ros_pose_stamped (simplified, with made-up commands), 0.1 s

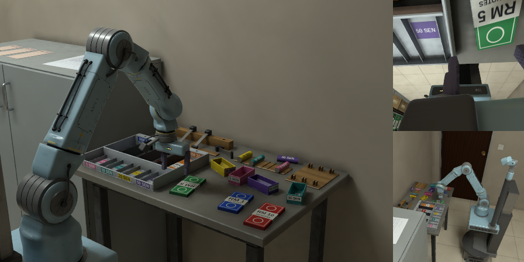R 525 33 76, -4 1 -100, 15 -99 -2, 72. Base. Camera -616 -1030 724, 73 60 -32, 63 -78 -1
pose: {position: {x: 0.5253, y: 0.0328, z: 0.0765}, orientation: {x: -0.997, y: -0.078, z: 0.017, w: 0.007}}
gripper: {position: 0.0720}
base: {forward: 0.0000, left: 0.0000, turn_left: 0.000}

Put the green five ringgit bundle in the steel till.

pose: {position: {x: 0.5042, y: 0.0083, z: 0.0669}, orientation: {x: -0.995, y: -0.099, z: -0.013, w: 0.005}}
